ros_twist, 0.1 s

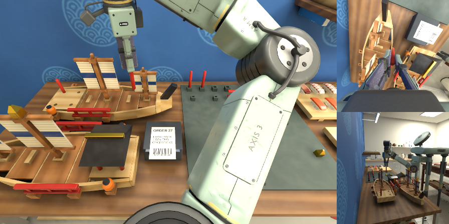R 652 111 257, 3 2 -100, -95 -31 -3, 9. Base. Head 0 46. Camera 236 0 491, 70 0 -72, 0 -100 0

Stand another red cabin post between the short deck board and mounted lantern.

twist: {linear: {x: -0.018, y: 0.259, z: -0.043}, angular: {x: -0.02, y: -0.02, z: 0.75}}
gripper: {position: 0.000}
cmd_vel: {linear: {x: 0.000, y: 0.000}, angular: {z: 0.00}}
head: {pan: 0.00, tilt: 0.00}
